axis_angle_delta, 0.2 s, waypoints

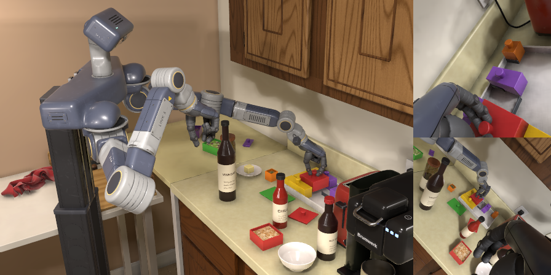R 349 -179 416, 0 0 -100, 69 72 0, 22, tips 15 29 124, 24 65 125, 6 66 125, -10 40 66, -21 39 59. L 743 253 84, -2 -1 -100, -100 -1 2, 10, tips 14 -33 124, 24 -58 125, 6 -58 125, -10 -43 56, -22 -42 50. Base. Camera 463 -1465 971, -7 92 -39, 100 6 -5

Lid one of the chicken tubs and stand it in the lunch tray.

right position: 0.0 0.0 0.0; rotation: 0.99 -0.15 0.05 0.1; gripper: 2.1; thumb: 0.0 0.0 0.0; index: 0.0 -0.1 0.0; ring: 0.0 0.0 0.0; little: 0.0 0.0 0.0
left position: -0.1 0.0 -0.9; rotation: -0.40 0.22 -0.89 0.8; gripper: 0.0; thumb: 0.2 -1.0 -0.3; index: -0.1 0.7 -0.2; middle: 0.0 0.4 -0.2; ring: 0.1 0.1 0.1; little: 0.0 0.0 0.0
base: 0.0 0.0 0.0
